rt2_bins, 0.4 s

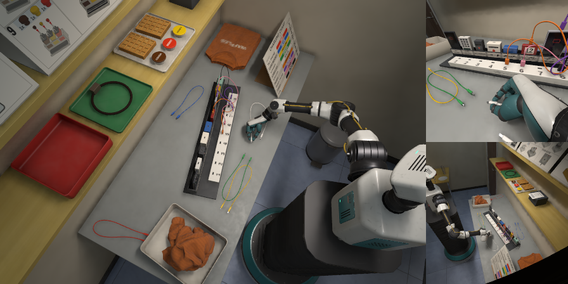R 361 -445 39, 1 64 -77, 100 -4 -2, 0, tips 16 36 124, 17 54 126, 7 44 66, -10 41 60, -21 40 54. Base. Camera 485 274 1352, 5 -45 -89, -99 -16 2

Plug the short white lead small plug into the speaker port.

0 139 128 188 88 153 201 255 129 131 128 129 125 127 128 129 127 128 129 127 128 128 127 128 128 128
